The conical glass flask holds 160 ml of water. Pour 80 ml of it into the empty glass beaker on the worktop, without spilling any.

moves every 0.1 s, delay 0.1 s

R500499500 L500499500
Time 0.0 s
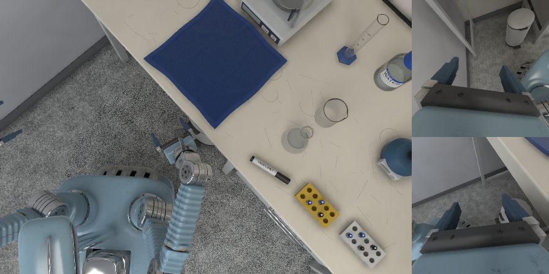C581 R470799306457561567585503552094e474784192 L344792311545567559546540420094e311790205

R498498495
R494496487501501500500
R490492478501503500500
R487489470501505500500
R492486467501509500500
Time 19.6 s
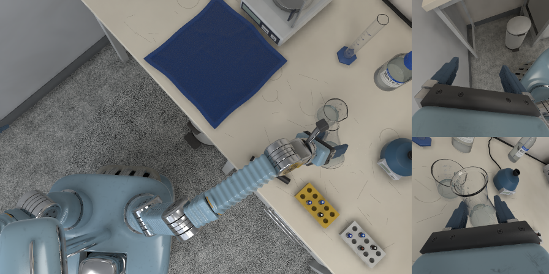C581 R592758291575560528562450439060e487757235 L344771311545567559545540420094e311769205

R483498507516498507500
R482500508516498507500
R481501508516498507500
R480504508514498506500e482495491
R480507508513498506500
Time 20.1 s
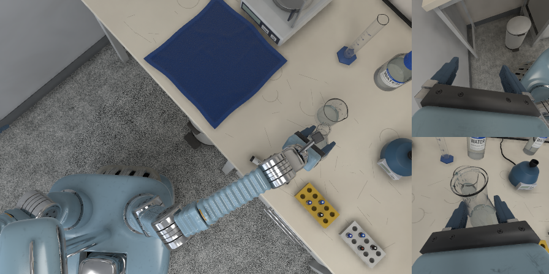C581 R583759294566558547569478431060e480754229 L344771311545567559545540420094e311769205

R482510507511498505500
R484512505510498505500
R488514503507498504500
R491513502504498502500
R495511501502499501500
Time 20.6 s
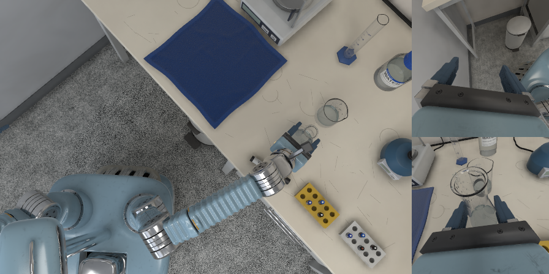C581 R575765298559553560572498431060e473753224 L344771311545567559545540420094e311769205

R497507500
R499503499
hold
hold
hold
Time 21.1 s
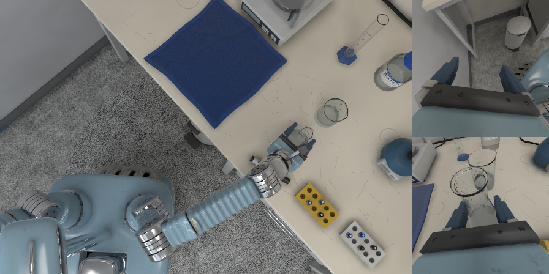C581 R574769298558553562573500432060e471753223 L344771311545567559545540420094e311769205

hold
R500498500
hold
R500499500
hold
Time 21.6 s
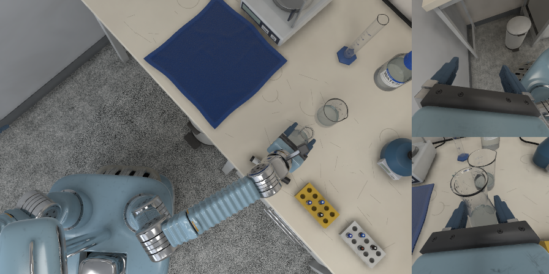C581 R574769298558553562573499432060e472753223 L344771311545567559546540420094e311769205

hold
R500498500500500500534
hold
hold
hold
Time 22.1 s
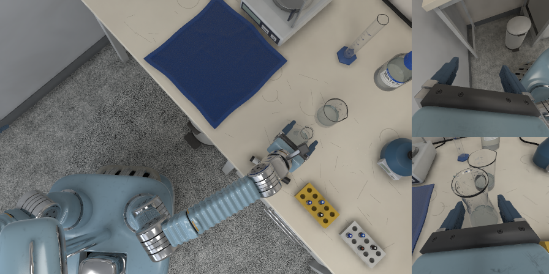C581 R574769298558553562573500432090e472753223 L344771311545567559546540420094e311769205

R499499499
R496495496
R492490492
R486483485
R481478479
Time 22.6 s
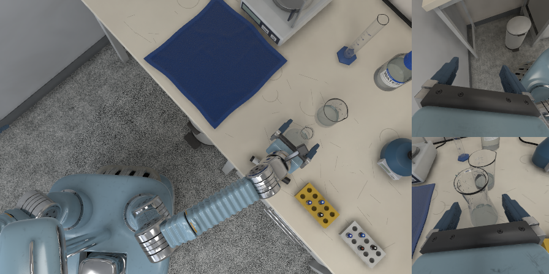C581 R572767296558553562573500432094e469752221 L344771311545567559546540420094e311769205

R475472474
R473469472
R474470473
R476473476
R482479481
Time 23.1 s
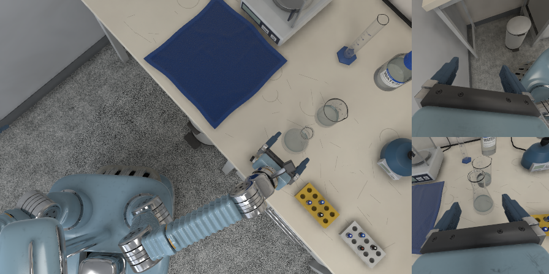C581 R560754284558553562573499432094e460753215 L344771311545567559546540420094e311769205

R487485486
R494492493
hold
hold
hold
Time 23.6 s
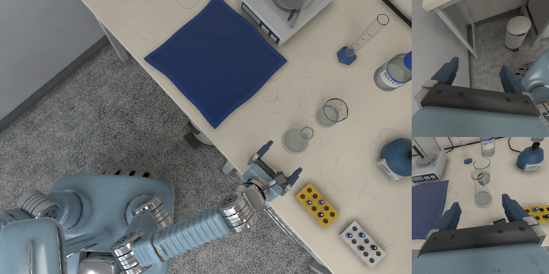C581 R555748278558553562573499432094e456753213 L344771311545567559546540420094e311769205

hold
hold
hold
hold
hold
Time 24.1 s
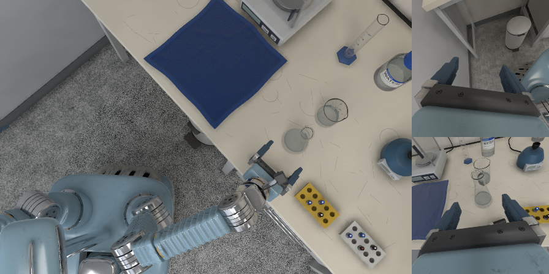C581 R555748278558553562573500432094e456753213 L344771311545567559546540420094e311769205

hold
hold
hold
hold
hold
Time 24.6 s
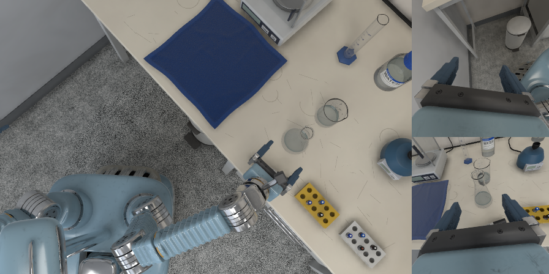C581 R555748278558553562573500432094e456753213 L344771311545567559546540420094e311769205

hold
hold
hold
hold
hold
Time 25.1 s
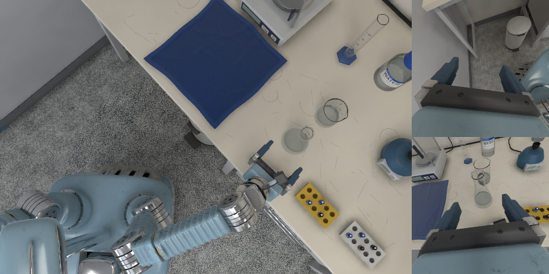C581 R555748278558553562573500432094e456753213 L344771311545567559546540420094e311769205

hold
hold
hold
hold
hold
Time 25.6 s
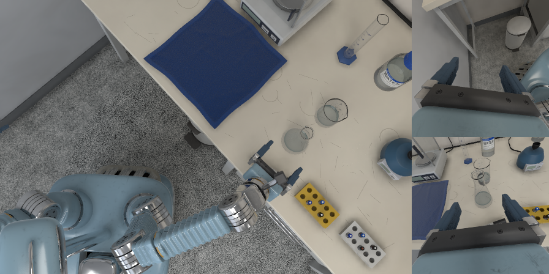C581 R555748278558553562573500432094e456753213 L344771311545567559546540420094e311769205

done
